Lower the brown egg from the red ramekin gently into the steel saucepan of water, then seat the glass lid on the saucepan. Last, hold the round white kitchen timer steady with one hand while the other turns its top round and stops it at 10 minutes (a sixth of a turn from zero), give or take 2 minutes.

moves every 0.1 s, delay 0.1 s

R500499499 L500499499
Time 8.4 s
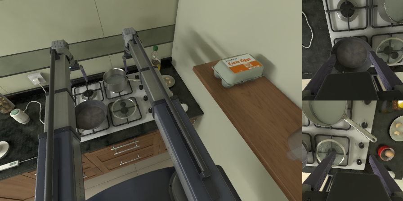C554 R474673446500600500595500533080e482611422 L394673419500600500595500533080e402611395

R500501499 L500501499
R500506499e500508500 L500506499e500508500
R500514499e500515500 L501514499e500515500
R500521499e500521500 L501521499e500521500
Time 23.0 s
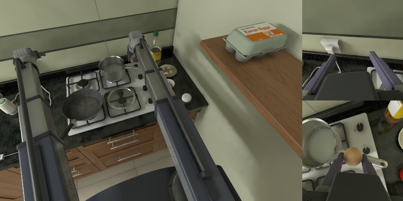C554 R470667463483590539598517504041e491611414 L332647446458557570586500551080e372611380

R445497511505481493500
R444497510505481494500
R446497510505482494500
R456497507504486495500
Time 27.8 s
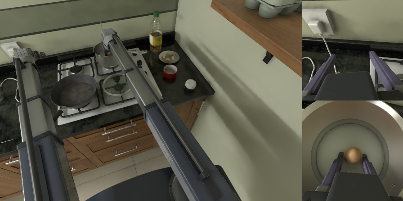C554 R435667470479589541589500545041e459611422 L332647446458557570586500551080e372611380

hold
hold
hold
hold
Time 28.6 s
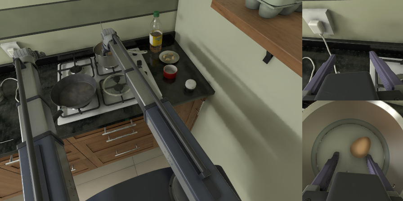C554 R435667470480589541589500545062e459611422 L332647446458557570586500551080e372611380

hold
R501498500 L501497499
R501493500e501495500 L501493499e500495500
R501486499e500488500 L501486499e500488500
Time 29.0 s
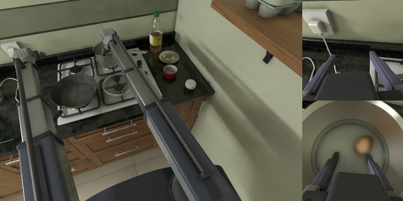C554 R435667470480589541589500545062e459611422 L332647446458557571586500551080e372611380

R501478499e501481498 L501478499e500481500
R501472499e501478497 L501472499e501478499
R500469499e502477496 L501469499e501477498
R500469499e502477496 L500470500e501477499
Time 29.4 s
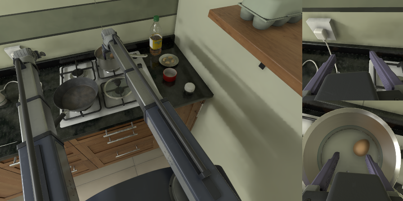C554 R435666470479589542589500545062e459612422 L332646446458556571586500551080e372612380

R500470499e501478498 L500471500e500478499
R501472499e501478499 L501474499e500478500
R501473499e500477500 L501475499e500477500
R501477499e499477503 L501478499e499477502
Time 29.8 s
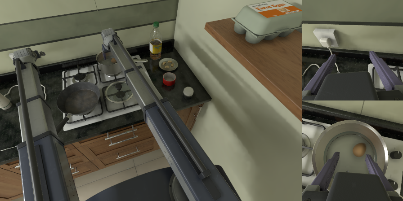C554 R435666470479588542589500545062e459612421 L332646446457556571586500551080e372612380

R501485500e499484503 L501486499e499484502
hold
R501499499
hold
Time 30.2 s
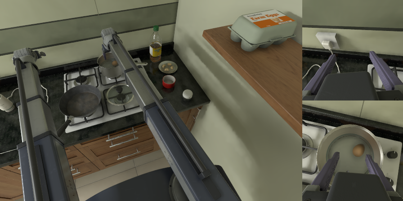C554 R435667470480589541589500545062e459611422 L332647446458557570586500551080e372611380

L500498499
hold
R502498493
R506498483
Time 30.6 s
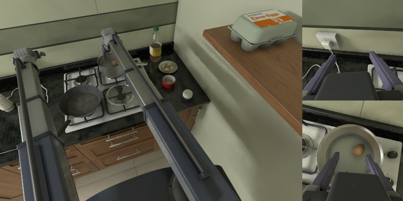C554 R435667470479589541589500545062e459611422 L332647446458557571586500551080e372611380

R511497468501499501500 L501498499
R516496455502498501500
R518496447
R519496445501499501500
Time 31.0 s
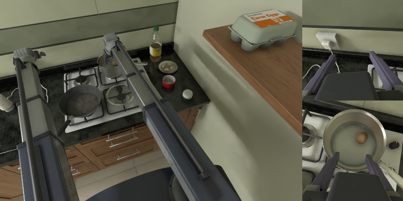C554 R440666455478588542589500546062e464611409 L332647446458557571586500551080e372611380

R519497445501499501500
R519497445502498501500
R518497446
R518497445501498501500
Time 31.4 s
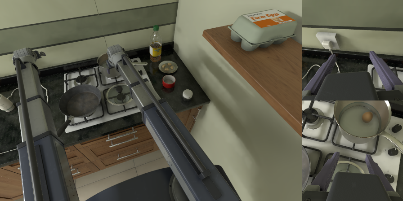C554 R447665432476587544588500548062e473611386 L332647446458557571586500551080e372611380

R517497451
R513497462501499500500
R508498476
R504499489
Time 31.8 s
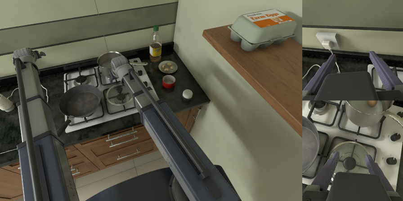C554 R453664414475586545587500549062e481611365 L332647446458557571586500551080e372611380

hold
hold
hold
R500501500 L501500499
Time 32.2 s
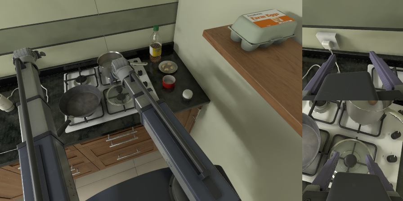C554 R454665413475586545587500550062e482611363 L332647446458557571586500551080e372611380

R500507500e500508500 L501507499e500508500
R500515499e500516500 L500515500e500516500
R501523499e500521501 L500523500e499521502
R501528500e499523503 L500528500e498523502
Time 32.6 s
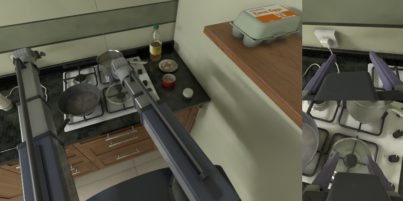C554 R453665413475586545587500550062e482609363 L332647446458557570586500551080e372609380

R500527500e499523503 L501527499e499523502
R500526500e499523501 L501525499e500523501
R501525499e501523500 L501523499e500523500
R501520499e503522497 L501518500e501522499
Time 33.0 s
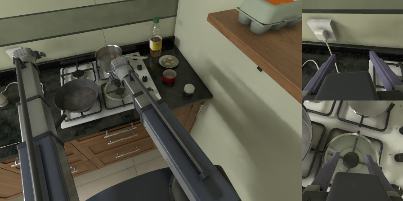C554 R453665413475587543587500550062e482609364 L332647446458558570586500551080e371609381

R501511499e502515497 L501511500e501515498
hold
hold
R500498500 L500498499
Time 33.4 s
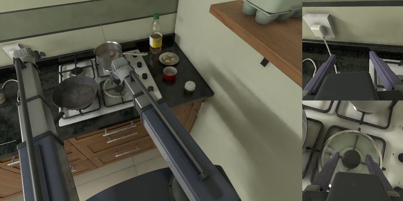C554 R454664413475586545587500550062e482611363 L332647446458557571586500551080e372611380

R500499500
R500499499500500500460
R501499499500500500460
R501499500500500500460
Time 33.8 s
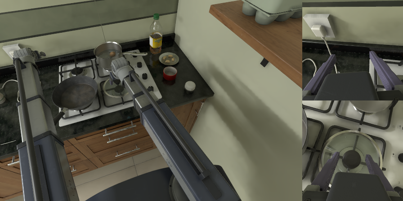C554 R453665413475586545587500550062e482611363 L332647446458557570586500551080e372611380

hold
hold
R500499499500500500460
R500499499500500500460
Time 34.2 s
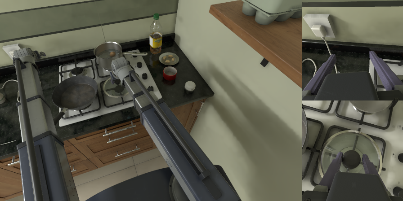C554 R454665413475586545587500550041e482611363 L332647446458557570586500551080e372611380

R501499499500500500490
R501499499500500500490
R501499499500500500490
hold
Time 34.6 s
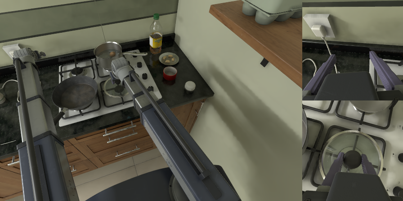C554 R454665413475586545587500549040e482611363 L332647446458557570586500551080e372611380

hold
hold
hold
R500498500 L501498500
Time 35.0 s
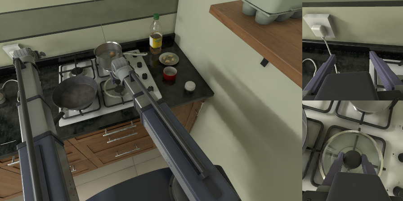C554 R454665413475586545587500549040e482611363 L332647446458557570586500551080e372611380

R500494500e501495500 L501493500e500495500
R500486500e501488500 L501486499e500488500
R501478499e502481499 L501478499e500481499
R501471499e503477496 L500472499e501477498
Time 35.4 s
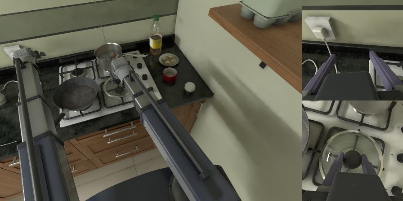C554 R453665413475586544587500550040e482612363 L332647446458557571586500551080e372612380

R501468499e504477495 L500469499e501477498
R501468499500500500500e503477495 L501469499e501477497
R501470499e502477497 L501471499e501477499
R500472499e501477500 L501473499e500477500
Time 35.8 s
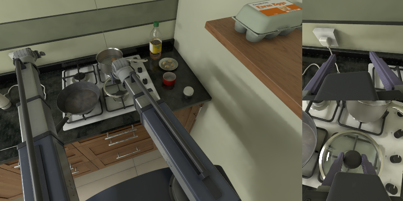C554 R454664413474584547587500550040e483612362 L332646446457555572586500551080e372612380

R500473499e500477500 L500474499e500477500
R500472499e501477500 L500474500e500477500
R501474499e500477501 L501476500e499477501
R501481499e499480503 L501482499e499480502
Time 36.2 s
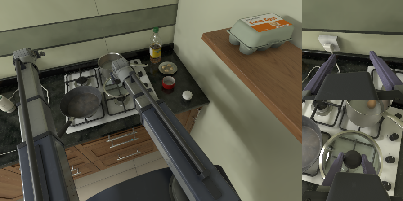C554 R454664413474585546587500550040e483612362 L332646446457556571586500551080e372612380

R501489500e499490503 L501490499e499490501
hold
hold
hold
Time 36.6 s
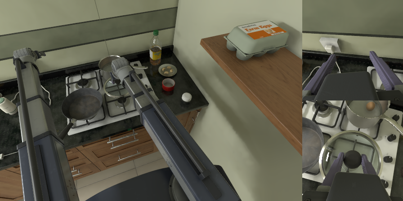C554 R454664413475586545587500550040e482611363 L332647446458557570586500551080e372611380

hold
R497499508
R493499519
R489499533
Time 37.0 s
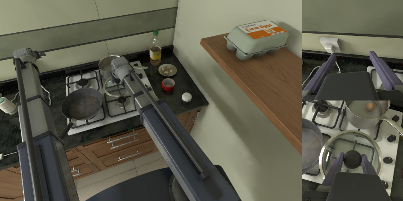C554 R453664415475586545587500550040e482611364 L332647446458557571586500551080e372611380

R486499541500501500500
R484498545
R484498545500502500500
R484498545
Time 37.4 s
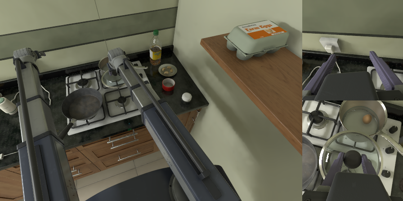C554 R446665433475586545587500549040e475611380 L332647446458557570586500551080e372611380

R485498545
R485498545501501501500
R484497545
R484498545500501500500
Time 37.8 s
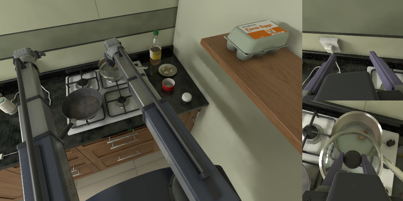C554 R440665452476586546588500547040e468611399 L332647446458557571586500551080e372611380

R485498543500501500500
R488497536500501500500
R492497525500501500500
R496497512
